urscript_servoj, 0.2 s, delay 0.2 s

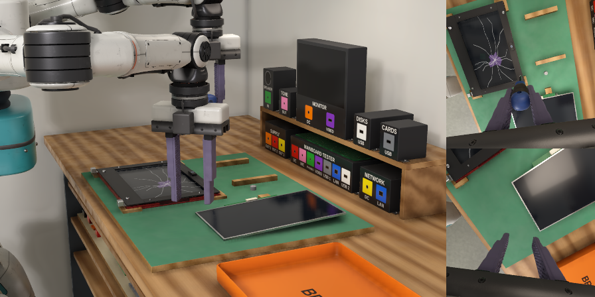R joints 104 71 -106 116 -87 85 -11, 394 -330 98, 0 0 -100, 82 -57 0, 50. L joints 107 -10 -99 54 -70 90 151, 497 -87 190, 0 0 -100, 100 -2 0, 31. Torso joints 333. Base. Camera 112 -1463 489, 28 93 -25, 96 -29 -2
servoj([1.8138, 1.2363, -1.8548, 2.0299, -1.5215, 1.4838, -0.1875]) # right
rq_move(155) # right
servoj([1.8590, -0.1702, -1.7297, 0.9406, -1.2227, 1.5752, 2.6431]) # left
rq_move(193) # left
set_torso([0.333])
set_base([0.000, 0.000, 0.0000])

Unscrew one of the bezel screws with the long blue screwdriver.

servoj([1.8507, -0.1636, -1.6856, 0.9441, -1.2568, 1.6046, 2.1244]) # left
rq_move(254) # left
set_base([0.000, 0.000, -0.0001])
